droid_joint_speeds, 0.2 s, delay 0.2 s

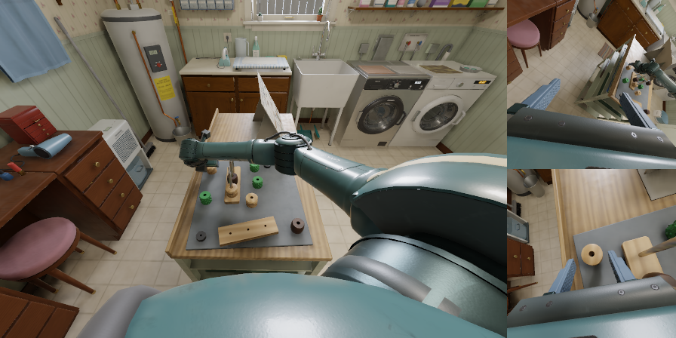R joints 67 17 -82 60 -147 73 86, 659 -182 69, 50 -33 -80, -55 -83 0, 60. L joints -15 55 58 123 -83 93 9, 354 413 347, 65 -41 -64, -23 -91 35, 110. Torso joints 482. Base. Head -32 44. Camera 98 -44 574, 61 -38 -70, -54 -84 0

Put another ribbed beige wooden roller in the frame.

[-0.07, -0.15, -0.01, -0.41, -0.01, -0.26, -0.08, 0.51, 0.00, 0.00, 0.00, 0.00, 0.00, 0.00, 0.00, 0.00, 0.000, 0.000, 0.000, 0.00, 0.00, 0.00]
